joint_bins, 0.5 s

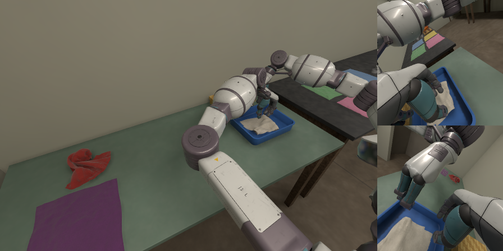R joints 127 60 -81 78 125 -79 -63, 797 -382 174, 2 7 -100, 18 98 7, 36, tips 21 30 153, 30 86 155, 6 86 154. L joints 130 1 -83 76 106 -68 -26, 685 -321 174, 1 7 -100, 17 98 8, 35, tips 21 -30 153, 30 -86 155, 6 -86 154. Torso joints 280. Base. Camera 265 423 773, 64 -41 -65, -57 -82 -5

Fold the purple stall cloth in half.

128 128 128 128 128 128 128 77 128 128 128 128 128 128 128 128 128 128 128 128 128 128 128 128 76 128 128 128 128 128 128 128 128 128 128 136 192 128
